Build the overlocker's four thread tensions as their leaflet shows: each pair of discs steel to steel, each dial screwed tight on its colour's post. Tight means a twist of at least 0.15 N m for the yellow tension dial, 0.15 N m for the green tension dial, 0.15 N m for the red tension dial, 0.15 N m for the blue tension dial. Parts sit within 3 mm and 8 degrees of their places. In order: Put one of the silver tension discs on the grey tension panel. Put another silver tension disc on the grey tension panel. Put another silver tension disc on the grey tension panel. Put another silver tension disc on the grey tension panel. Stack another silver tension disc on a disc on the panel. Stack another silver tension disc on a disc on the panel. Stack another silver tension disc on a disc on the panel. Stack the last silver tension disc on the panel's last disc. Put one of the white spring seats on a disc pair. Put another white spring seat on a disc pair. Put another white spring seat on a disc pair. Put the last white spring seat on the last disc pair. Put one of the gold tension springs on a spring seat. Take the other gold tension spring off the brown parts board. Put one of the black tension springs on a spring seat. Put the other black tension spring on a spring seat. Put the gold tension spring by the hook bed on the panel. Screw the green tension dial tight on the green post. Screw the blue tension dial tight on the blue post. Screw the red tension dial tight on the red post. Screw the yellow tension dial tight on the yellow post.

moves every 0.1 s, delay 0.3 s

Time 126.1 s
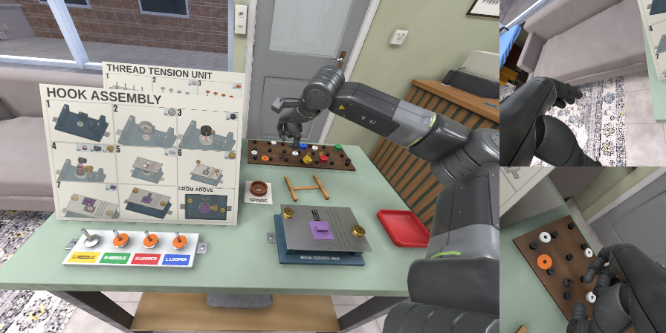C540 R534581378511599495464509593019t517524607i517571608m507544574r490540566l478539559e603541314 L379523260500600500548500412096t515512623i521394624m504394625r487393622l472396602e375532187 E471532

R491521503503496506500
R498514500502496505500
R501506499
hold
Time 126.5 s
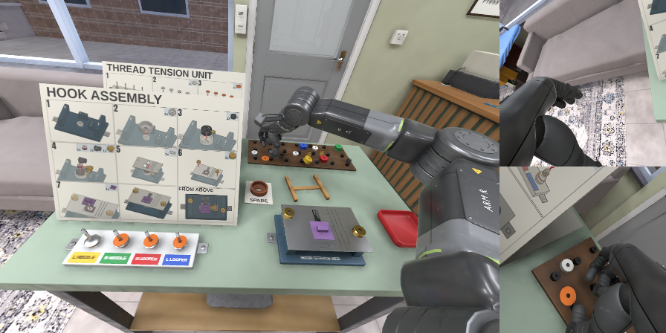C540 R524592382502600499458502591020t517523606i517572608m507544574r490540566l478539559e600544317 L379523260500600500548500412096t515512623i521394624m504394625r487393622l472396602e375532187 E471532

hold
R500506500
R500512500
R501513500
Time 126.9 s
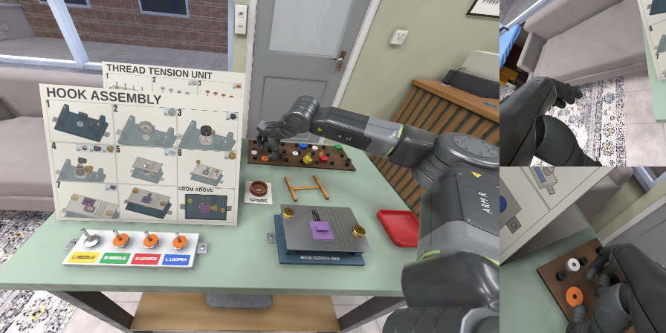C540 R523594382500600500456500590020t517523606i517572608m507544574r490540566l478539559e600545316 L379523260500600500548500412096t515512623i521394624m504394625r487393622l472396602e375532187 E471532

R501510500e500499500
R501507499
R500503499
R500502499
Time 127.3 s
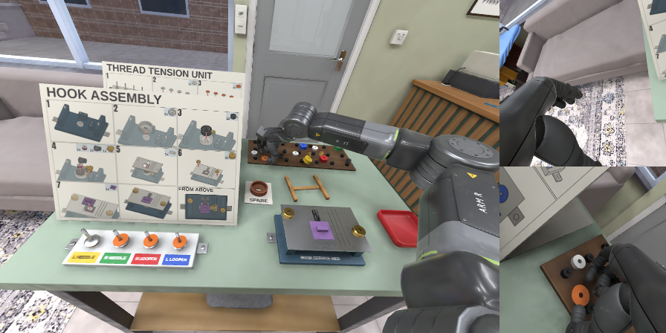C540 R524600382500600500456500590020t517523606i517572608m507544574r490540566l478539559e600546316 L379523260500600500548500412096t515512623i521394624m504394625r487393622l472396602e375532187 E471532

hold
hold
R501500499t500502500i500498501
Rt500505500i500496501
hold
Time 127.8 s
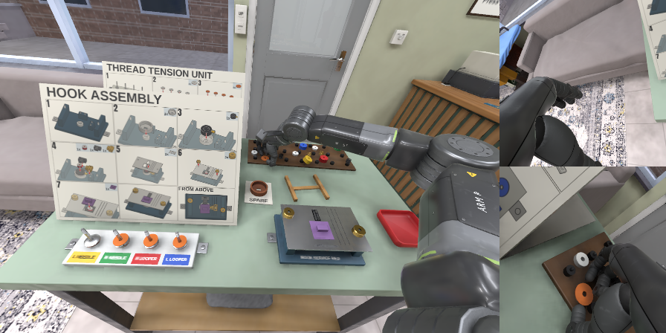C540 R523601382500600500456500590020t517523606i517571607m507544574r490540566l478539559e600546317 L379523260500600500548500412096t515512623i521394624m504394625r487393622l472396602e375532188 E471532

Rt501503500i501495500
Rt501502500i501495500
Ri501495500
Rt500499500i499500500
Ri500498499m500500499r500500499
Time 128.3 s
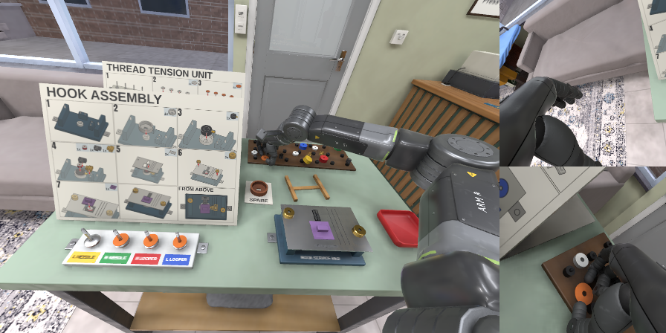C540 R523600382500600500456500590014t517527606i517568608m507544574r490540566l478539559e600546317 L379523260500600500548500412096t515512623i521394624m504394625r487393622l472396602e375532187 E471532

R501500499t499501499i500498499m500500497r500500497l501500497
R501496499t500502499i501496499
R501490498m500500497r500500497
R501481495t500502500m500500497r500500497l500501498
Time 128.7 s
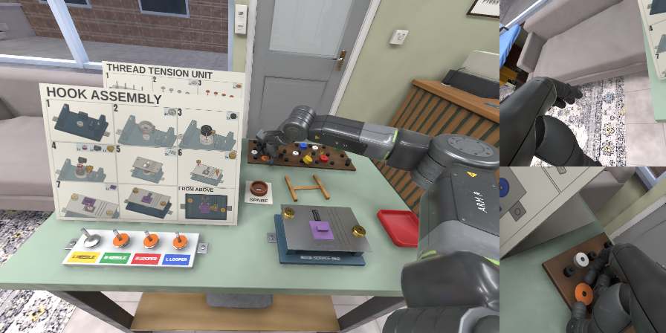C540 R523600382500600500456500590013t517526606i517566607m507544573r490540565l478539559e600546317 L379523260500600500548500412096t515512623i521394624m504394625r487393622l472396602e375532187 E471532

R502473489m500500497l500501498
R504467478i500497499m500500497r500501498
R505463467t500502499m500500497r500501498l500501498
R506461457
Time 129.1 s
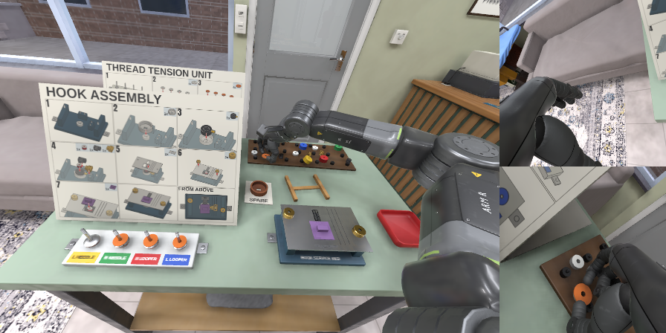C540 R524595381500600500456500590012t517527606i518565607m507544569r490540562l479540556e601545316 L379523260500600500548500412096t515512623i521394624m504394625r487393622l472396602e375532187 E471532

R505459450500500500500
R503459447
R501461446
R498463444e503489494
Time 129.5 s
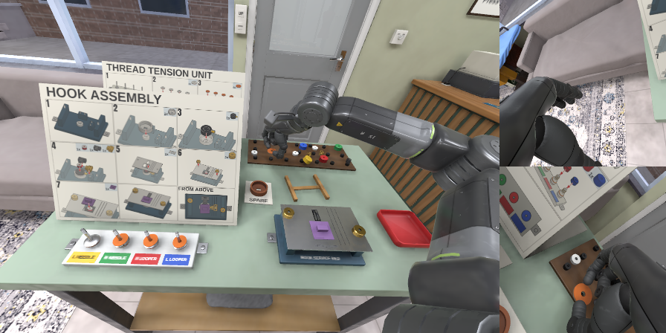C540 R526578363500600501456499590012t518528606i517565608m507544566r490541559l478541553e608543309 L379523260500600500548500412096t515512623i521394624m504394625r487393622l472396602e375532187 E471532

R493465444e499483498
R485468444
R477472445
R465481450
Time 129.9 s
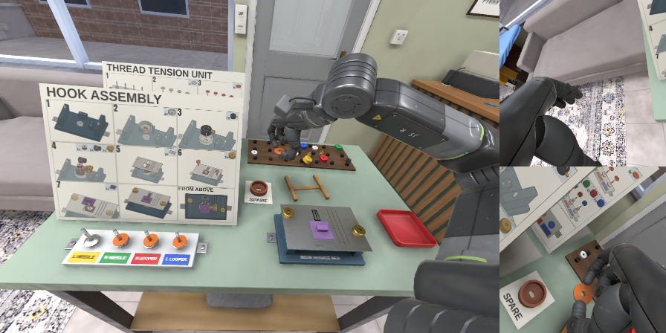C540 R525562340500600501456499590012t518528606i517565608m507544566r490541559l478541553e611539306 L379523260500600500548500412096t515512623i521394624m504394625r487393622l472396602e375532188 E471532

R454488455e454458520
R446498464e443458520
R441505472e436463518
R440511480e432472515
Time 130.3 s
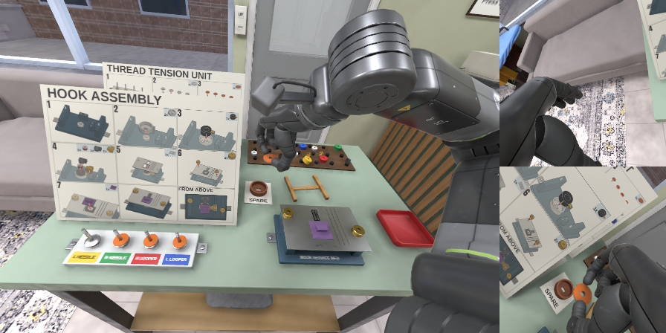C540 R511554319500600501456499590012t518528606i517565608m507544566r490541559l478541553e597525313 L379523260500600500548500412096t515512623i521394624m504394625r487393622l472396602e375532188 E471532

R440516484e431481512
R440518487e431489508
R440520489e431495504
R440521491e433500500
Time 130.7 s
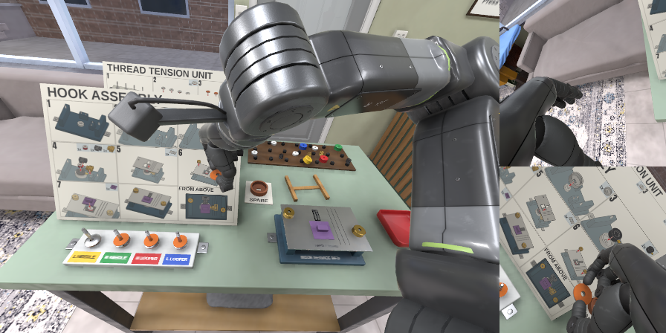C540 R489557311501600501456500590012t518528606i517565608m507544566r490541559l478541553e576513319 L379523260500600500548500412096t515512623i521394624m504394625r487393622l472396602e375532188 E471532

R441522491e436505497
R441524491e439508493
R442524492e441513490
R446523493e446516488
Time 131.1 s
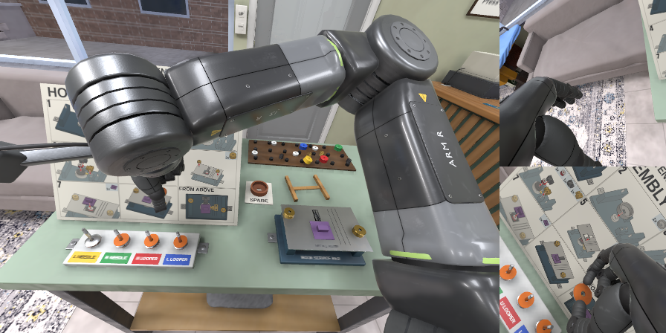C540 R459568305501600500456500590012t518528606i517565608m507544566r490541559l478541553e540511320 L379524260500600500548500412096t515512623i521394624m504394625r487393622l472396602e376532188 E471532

R453521493
R463519494
R472516495e473518493
R483512497e482519498
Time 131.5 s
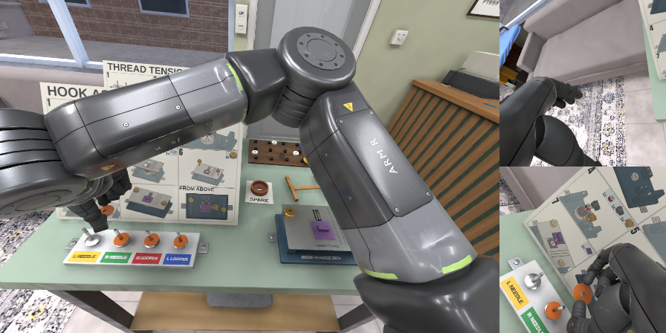C540 R439577302501600500456500590012t518528606i517565608m507544566r490541559l478541553e522515316 L379523260500600500548500412096t515512623i521394624m504394625r487393622l472396602e376532188 E471532

R493508499e489516501
R498504500
hold
hold
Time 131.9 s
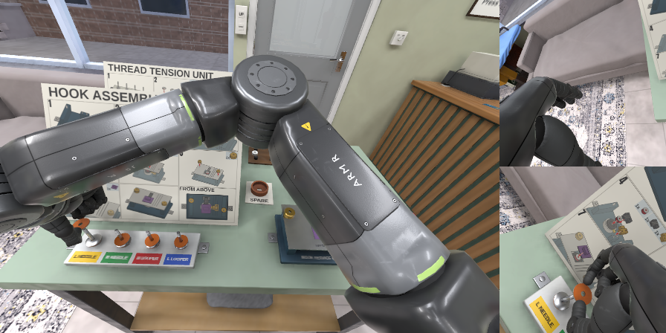C540 R427584300501600500456500590012t518528606i517565608m507544566r490541559l478541553e509524314 L379524260500600500548500412096t515512623i521394624m504394625r487393622l472396602e376532188 E471532

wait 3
R502499500
R503499500
hold
R501498500
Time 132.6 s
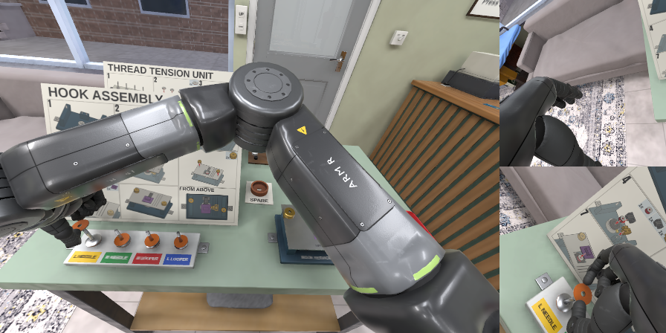C540 R427585300500600500456500590012t518528606i517565608m507544566r490541559l478541553e509524314 L379523260500600500548500412096t515512623i521394624m504394625r487393622l472396602e376532188 E471532

R501498500
hold
Re500505502
R502500500
R502502500e499509503
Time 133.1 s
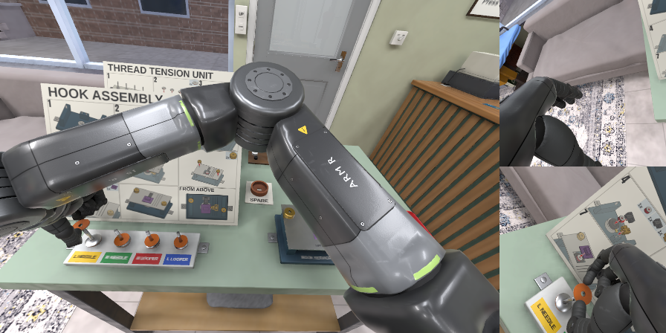C540 R427585301500600500456500590012t518528606i517565608m507544566r490541559l478541553e509524314 L379523260500600500548500412096t515512623i521394624m504394625r487393622l472396602e376532188 E471532

R501502499e497513503
R501502499e499513504
R501502499e498510502
R502503499500500501500e498510502
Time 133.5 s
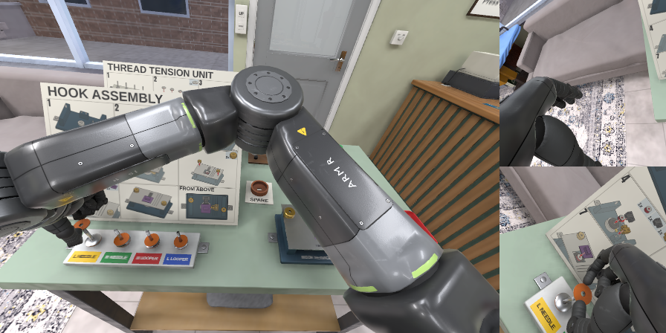C540 R427585300500600500456500590012t518528606i517565608m507544566r490541559l478541553e509528315 L379523260500600500548500412096t515512623i521394624m504394625r487393622l472396602e376532188 E471532

R502505499e498510502
R501509500e498511502
R501514500e498512502
R501517500e496519502
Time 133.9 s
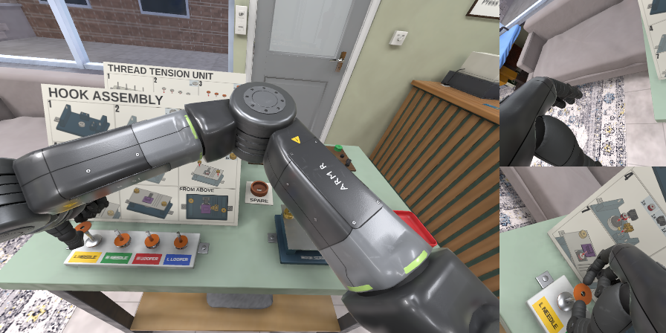C540 R427587300500600500456500590012t518528606i517565608m507544566r490541559l478541553e508533317 L379524260500600500548500412096t515512623i521394624m504394625r487393622l472396602e376532188 E471532

R501516500e497522503
R501511500e497516501
R501505500
hold
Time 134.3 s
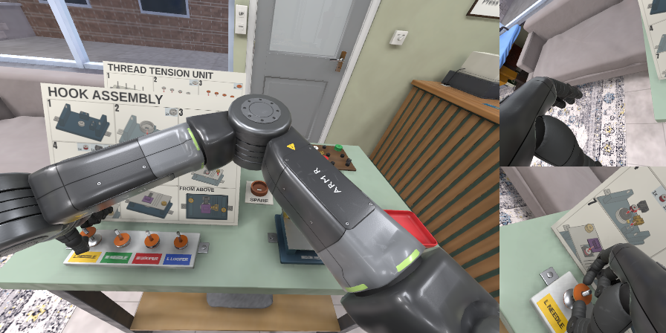C540 R427592300499600500456500590012t518528606i517565608m507544566r490541559l478541553e508537318 L379523260500600500548500412096t515512623i521394624m504394625r487393622l472396602e376532188 E471532

hold
hold
hold
Rt500501500i500499500
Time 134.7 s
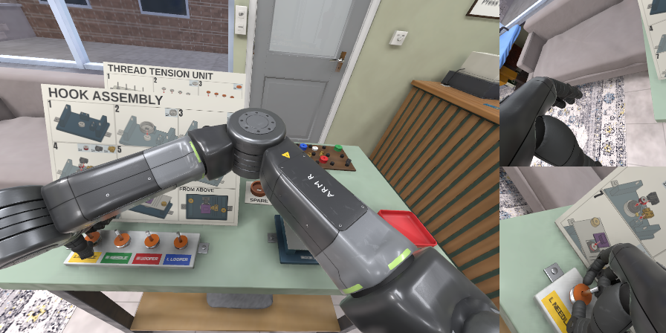C540 R427596301499600500456500590012t518528607i517565608m507544566r490541559l478541553e507542318 L379524260500600500548500412096t515512623i521394624m504394625r487393622l472396602e376532188 E471532

R501498500t500499500i500501500
R501496500t500498500i500502500
R501491500t500497500i500503500
R502486500t500497500i500503500
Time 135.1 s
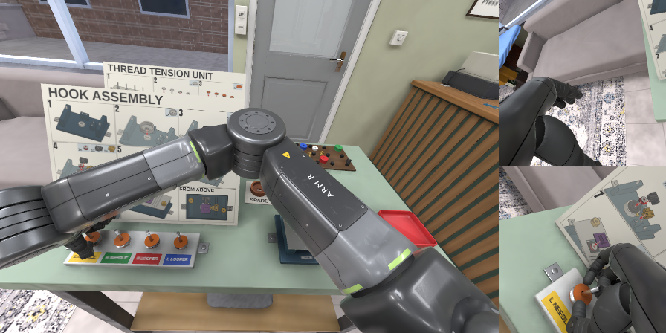C540 R427596301499600500456500590012t518527607i517565608m507544566r490541559l478541553e507542318 L379524260500600500548500412096t515512623i521394624m504394625r487393622l472396602e376532188 E471532

R508478500t499496500i499504500
R516471500m500500503r500500502l500500502
R532468503500501500500m500500505l500499504
R547470505500502500500i500501500m500500506
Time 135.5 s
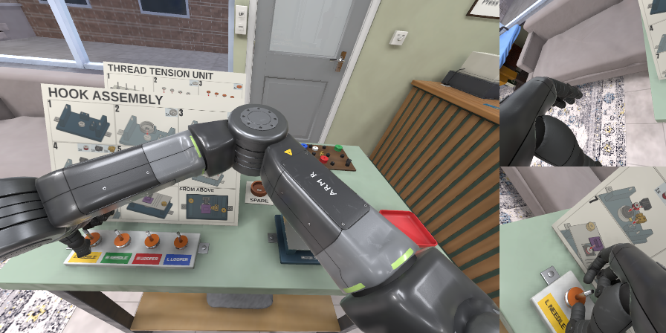C540 R428590301499600500456500590018t518524607i517569608m507544566r490541559l478541553e509538318 L379524260500600500548500412096t515512623i521394624m504394625r487393622l472396602e376532188 E471532

R556470506500502500500m500500505r500500502l501498503e544474513
R560470506500502499500r500500502l501499503e550471511
R561472506500502499500t500501500l500500502e552478508
R563473507499502499500m500500501r500500502l500500501e560475503
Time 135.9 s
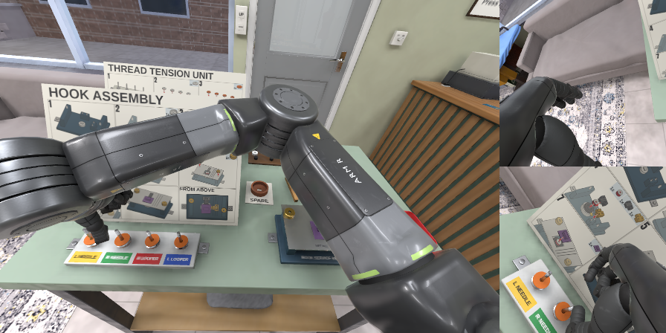C540 R446577302499600501458499591021t517522607i517571608m507544572r490541562l478540557e524529324 L379524260500600500548500412096t515512623i521394624m504394625r487393622l472396602e376532188 E471532

R564474509499502499500r500500502e565479500
R564476510500502499500e565490498
R563479512500502499500r500500502e566500496
R564481516499502499500
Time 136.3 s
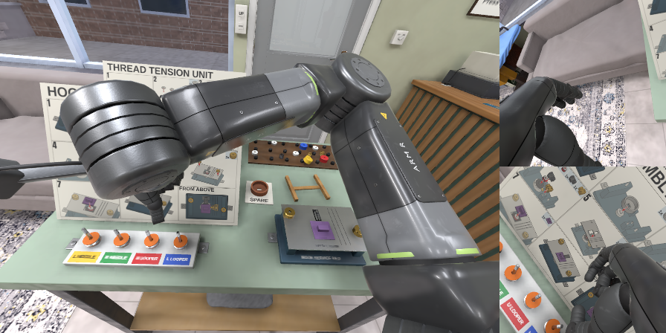C540 R468567305499600500460499592020t517522607i517571608m507543574r490541564l478539559e542521326 L379523260500600500548500412096t515512623i521394624m504394625r487393622l472396602e376532188 E471532

R563484520499502499500
R562488525500503499500
R558494532
R554500539500502499500e561531474
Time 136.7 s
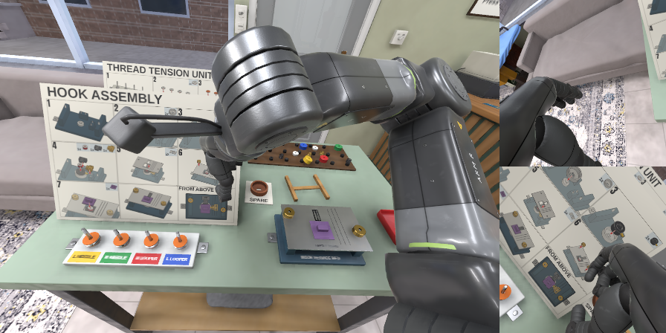C540 R495558311499600500463499593020t517523607i517571608m507543574r490541566l479539559e571521324 L379523260500600500548500412096t515512623i521394624m504394625r487393622l472396602e376532188 E471532

R547507547
R538511552500502500500
R530517556500503500500
R522520558
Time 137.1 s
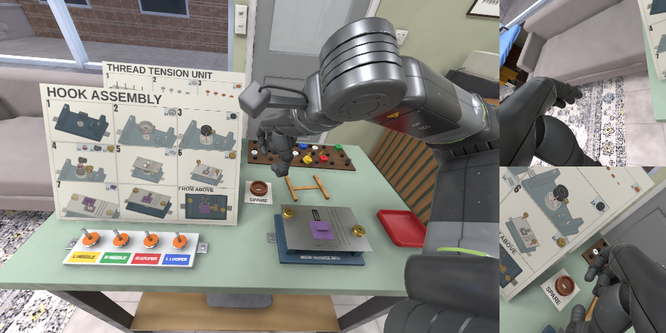C540 R520558329499600500466500594020t517523607i517571608m507543574r490541566l479539559e604536312 L379523260500600500548500412096t515512623i521394624m504394625r487393622l472396602e375532188 E471532

R516523560501502499500
R512524561501502500500
R508525561501502500500
R505526561501503500500
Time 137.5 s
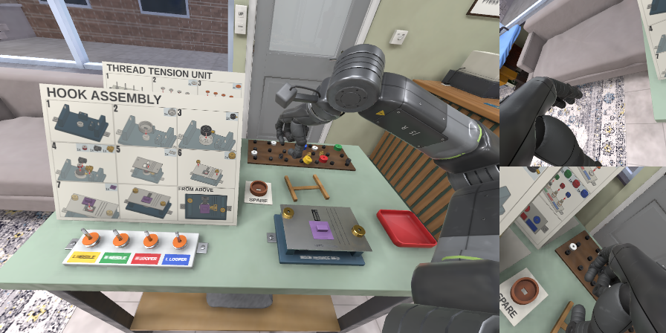C540 R531566353500600499469501595020t517523607i517571608m507543574r490541566l479539559e610544308 L379523260500600500548500412096t515512623i521394624m504394625r487393622l472396602e375532188 E471532

R502526561
R500527560501502500500
R499527557501502500500
R498525553502502500500
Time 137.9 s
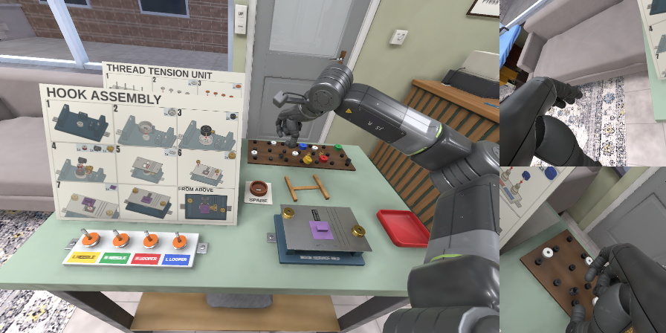C540 R534576376500600499472501596020t517523607i517571608m507543574r490541566l479539559e607546311 L379523260500600500548500412096t515512623i521394624m504394625r487393622l472396602e375532187 E471532

R497521544502502501500e474502517
R497518534501502501500
R497515520501502500500
R497513509501502500500
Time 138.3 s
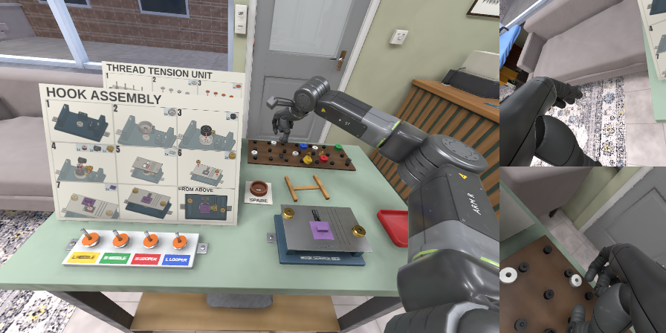C540 R535589402500600499474501597020t517523607i517571608m507543574r490541566l479539559e594549320 L379523260500600500548500412096t515512623i521394624m504394625r487393622l472396602e375532187 E471532

R498507503
hold
hold
hold
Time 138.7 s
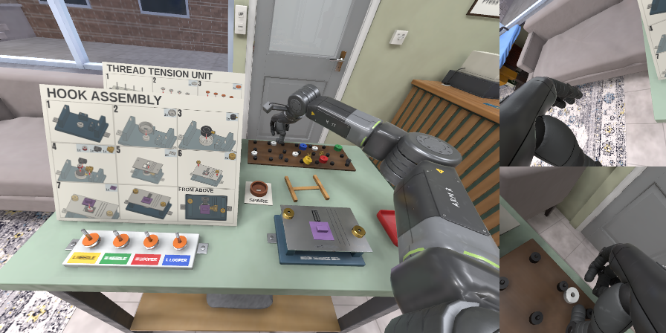C540 R535594408500600499477501597020t517523607i517571608m507543574r490541566l479539559e590550323 L379524260500600500548500412096t515512623i521394624m504394625r487393622l472396602e375532187 E471532

hold
hold
R498499499
R498499498
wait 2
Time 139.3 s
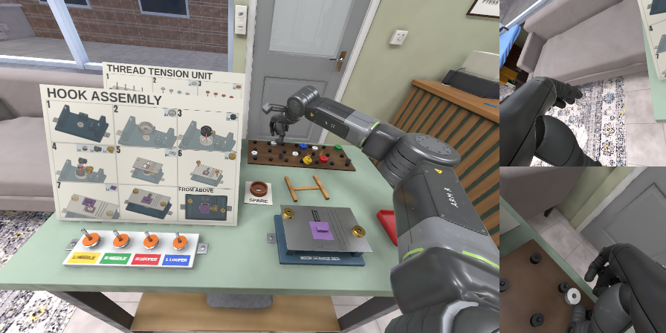C540 R534594408500600500477500597020t517523607i517571608m507543574r490541566l479539559e590550323 L379524260500600500548500412096t515512623i521394624m504394625r487393622l472396602e375532187 E471532

hold
R500505500t500501500i500499500
R501511500501500500500t500503499i500497499m500500498r500500498l500500499
R501513500t500502500i500498500m499500500r500499500l500500501
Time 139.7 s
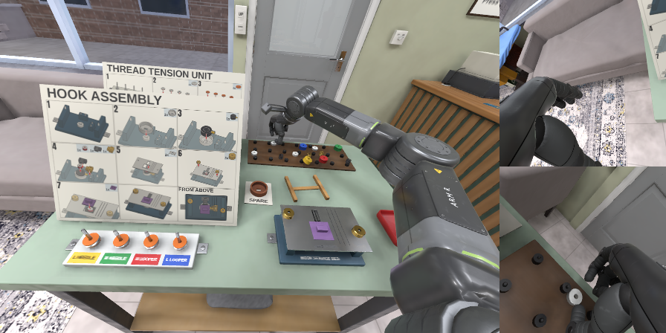C540 R534594408500600500477500597020t517523607i517571608m507543574r490541566l479539559e590550323 L379524260500600500548500412096t515512623i521394624m504394625r487393622l472396602e375532187 E471532

R501510499t500501499i500498499l501500500
R500507499t500502499i500498499m500500498r500500498l501501498
R500504499t500499500i500499500m500500501r499500500l501500500
Rt500502500i500497500m500500499r500501499l500500499
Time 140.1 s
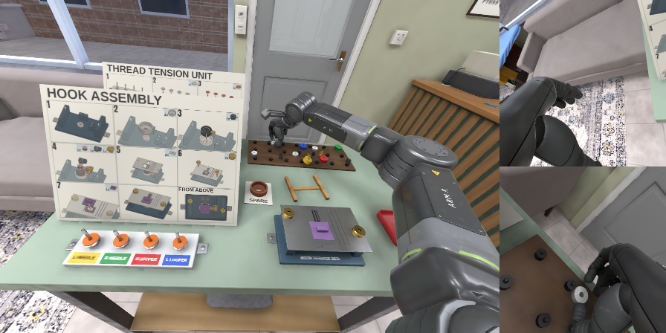C540 R534600408500600500477500597016t517525606i517569607m506543574r490540566l479539559e590552323 L379524260500600500548500412096t515512623i521394624m504394625r487393622l472396602e375532187 E471532

Rt500500501i500501501m500500502r500500502l500500502
Rl500500501
hold
Rt500499500
hold
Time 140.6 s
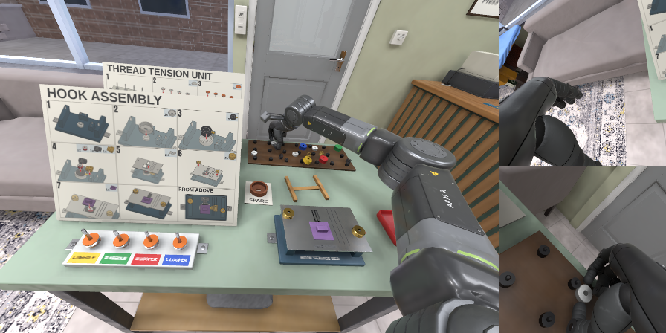C540 R534601408500600501477499597015t517526606i517568607m506543574r490540566l479539560e590553323 L379524260500600500548500412096t515512623i521394624m504394625r487393622l472396602e375532187 E471532

hold
R501500499i499501501
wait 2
Rt501505500i501496500
hold
Ri501495500
R501500499i500496500
Rt500501500i500496500
Rt500498500i500499500
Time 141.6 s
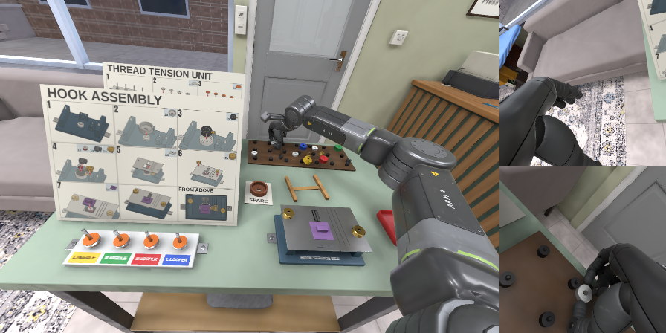C540 R534601408500600501477499597011t517529606i518566607m506543574r490540566l479539560e590553323 L379524260500600500548500412096t515512623i521394624m504394625r487393622l472396602e375532187 E471532

Rt500500499i500498499m500500497r500500497l500500498
hold
R501497499t500503499i500497499m500500497r500500497l501500497
R500493499m500500497r500500497l501500497
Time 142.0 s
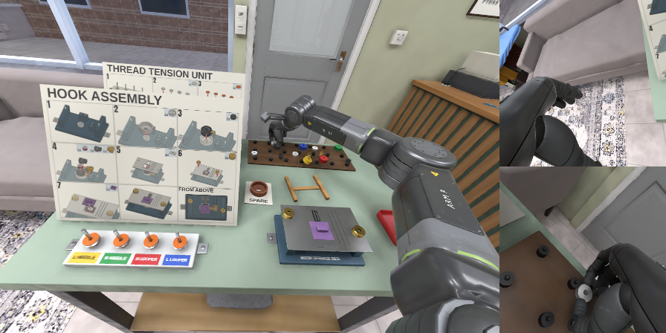C540 R534601408500600501477499597009t518529606i518564607m506543574r490540566l479539560e590553323 L379524260500600500548500412096t515512623i521394624m504394625r487393622l472396602e375532187 E471532

R500485496500500500500t500502500i500498500m500500497r500500497
R500477490m500500497l500501498
R502471479r499501499
R502468466i500497499
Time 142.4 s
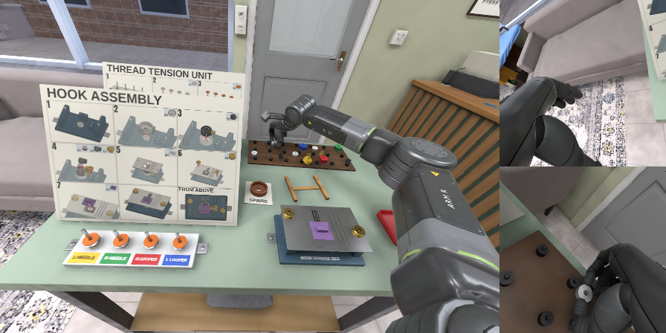C540 R534600408500600500477500597008t518530606i518563607m506543570r490540562l479539556e591552323 L379524260500600500548500412096t515512623i521394624m504394625r487393622l472396602e375532187 E471532

R502466455
R501464447
R500464442
R499466440
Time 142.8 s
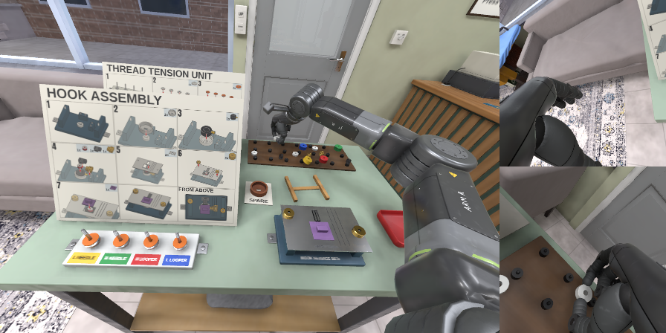C540 R534588397500600501477499597008t518530606i518563607m506543568r490541561l479540555e599548318 L379524260500600500548500412096t515512623i521394624m504394625r487393622l472396602e375532187 E471532

R496468439t500502499
R494469437t500503499i501496499r500501499
R491472437m500501499l500500499
R487474437e499487499 Le500501500
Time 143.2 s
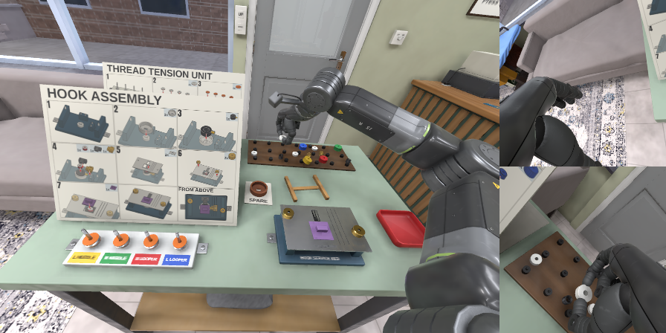C540 R534575376500600501477499597008t518530606i518563607m506543568r490541561l479540555e606547312 L379524260500600500548500412096t515512623i521394624m504394625r487393622l472396602e375532187 E471532

R481478438e491482505
R474482438
R466488441
R459494446
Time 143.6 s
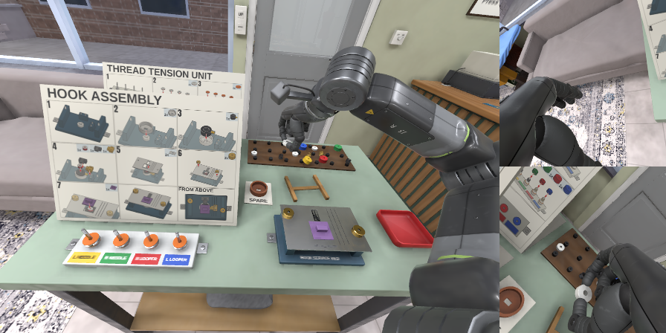C540 R529561347500600501477498597008t518530606i518563608m506544567r490542560l478540554e608541310 L379523260500600500548500412096t515512623i521394624m504394625r487393622l472396602e375532188 E471532

R452500451e446463523
R446506457e440453515
R442511464e434455510
R441515471e426469508
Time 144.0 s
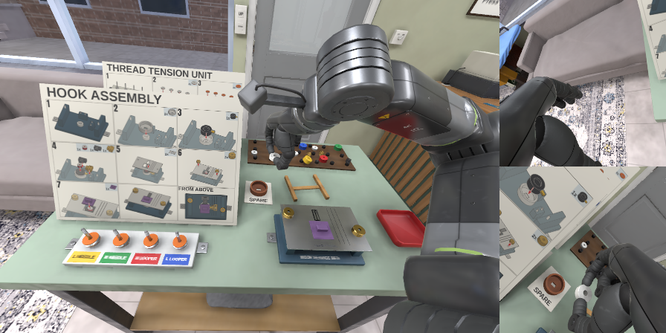C540 R514558323500600501477499597008t518530606i518563608m506544567r490542560l478540554e591529319 L379523260500600500548500412096t515512623i521394624m504394625r487393622l472396602e375532188 E471532

R440519477e425482506
R439521482
R439522485
R439524487
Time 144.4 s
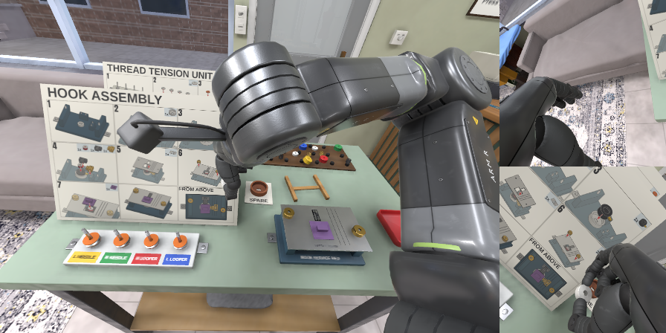C540 R489563309501600501477499597008t518530606i518563608m506544567r490542560l478540554e560514323 L379523260500600500548500412096t515512623i521394624m504394625r487393622l472396602e375532188 E471532

R442524490
R447523492
R455520494
R464518496
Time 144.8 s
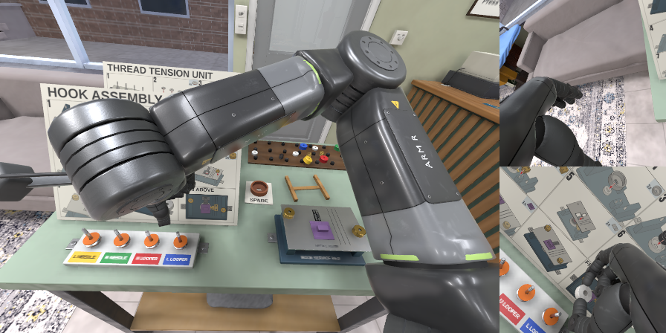C540 R463574303501600500477500597008t518530606i518563608m506544567r490542560l478540554e531516321 L379524260500600500548500412096t515512623i521394624m504394625r487393622l472396602e376532188 E471532

R476514498
R488511500
R496506500t500502499r500500499
R500502500i500497499
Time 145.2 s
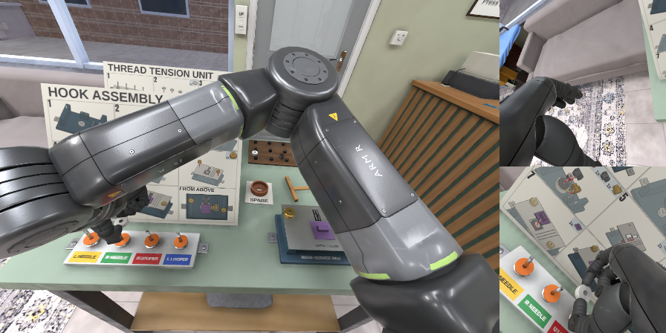C540 R445583300501600500477500597008t518530606i518563608m506544567r490542560l478540554e516522317 L379524260500600500548500412096t515512623i521394624m504394625r487393622l472396602e376532188 E471532

Rm500500501r500500501l501500501
Rr500500501
hold
hold
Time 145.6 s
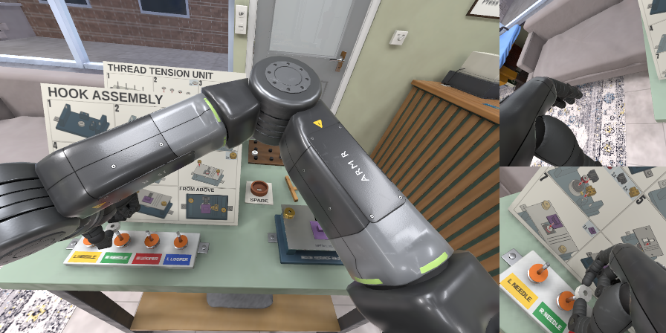C540 R442585300500600500477500597008t518530606i518563608m506544567r490541559l478540554e515523317 L379523260500600500548500412096t515512623i521394624m504394625r487393622l472396602e376532188 E471532

hold
R502498500
hold
R502499500
R502499500
hold
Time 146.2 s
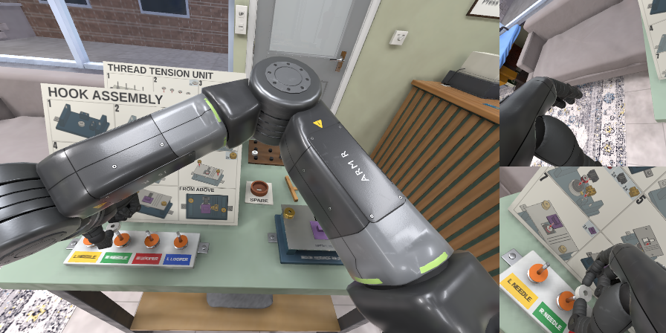C540 R442585300500600500477500597008t518530606i518563608m506544568r490541560l479540555e515523317 L379523260500600500548500412096t515512623i521394624m504394625r487393622l472396602e376532188 E471532

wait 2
R501500499
R501501499
R502502499
R502502500
R501503500
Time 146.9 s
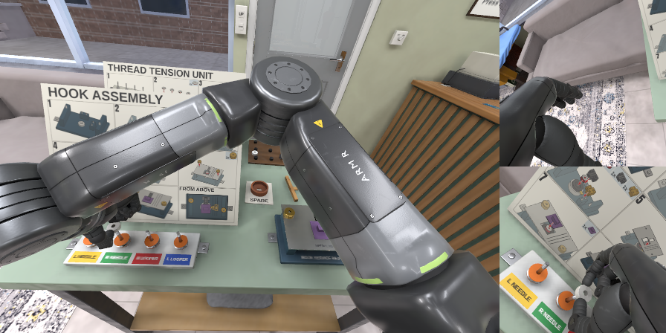C540 R442585300500600500477500597008t518530606i518563608m506544568r490541560l479540555e515523317 L379523260500600500548500412096t515512623i521394624m504394625r487393622l472396602e376532188 E471532

R501503500
R501503499
R501507499
R501512500
